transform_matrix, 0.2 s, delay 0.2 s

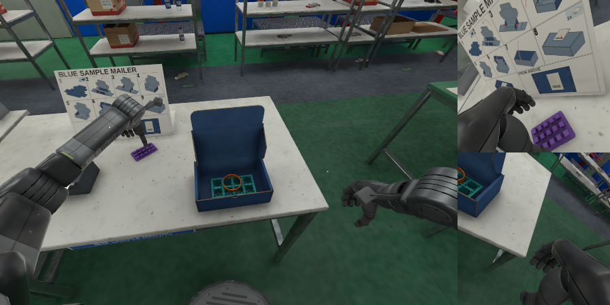R 345 -287 923, -17 -2 -99, 98 9 -17, 46, tips 15 16 124, 21 78 125, 4 78 126, -12 78 122, -27 79 109. L 595 437 877, 0 0 -100, -63 -78 0, 77, tips 15 -1 125, 21 -93 125, 4 -92 125, -12 -94 122, -28 -94 107. Base. Head 7 46. Camera 84 10 1404, 67 9 -74, 12 -99 0
right matrix: -0.088 0.982 -0.169 0.345 0.996 0.086 -0.019 -0.287 -0.004 -0.170 -0.985 0.923; gripper: 0.046; thumb: 0.015 0.016 0.124; index: 0.021 0.078 0.125; middle: 0.004 0.078 0.126; ring: -0.012 0.078 0.122; little: -0.027 0.079 0.109
left matrix: 0.780 -0.626 -0.003 0.595 -0.626 -0.780 0.002 0.437 -0.004 0.000 -1.000 0.877; gripper: 0.077; thumb: 0.015 -0.001 0.125; index: 0.021 -0.093 0.125; middle: 0.004 -0.092 0.125; ring: -0.012 -0.094 0.122; little: -0.028 -0.094 0.107
base: 0.000 0.000 0.000
head: 0.125 0.805

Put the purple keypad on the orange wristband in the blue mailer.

right matrix: -0.088 0.982 -0.168 0.345 0.996 0.086 -0.019 -0.287 -0.004 -0.169 -0.986 0.923; thumb: 0.015 0.017 0.124
left matrix: 0.774 -0.633 -0.004 0.594 -0.633 -0.774 0.002 0.437 -0.004 0.000 -1.000 0.830; index: 0.021 -0.092 0.126
